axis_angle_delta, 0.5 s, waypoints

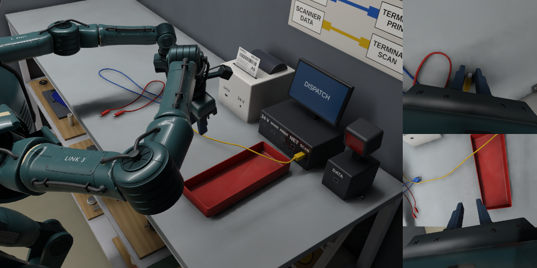R 453 -270 179, 29 14 -95, 0 -99 -15, 30. L 692 143 17, 27 12 -96, 74 -66 12, 24. Base. Camera -53 -878 754, 52 60 -61, 77 -63 3

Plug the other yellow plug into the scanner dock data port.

right position: 0.0 0.0 0.0
left position: 0.1 0.1 -0.1; rotation: -0.27 -0.96 -0.07 0.1; gripper: 0.0
base: 0.0 0.0 0.0
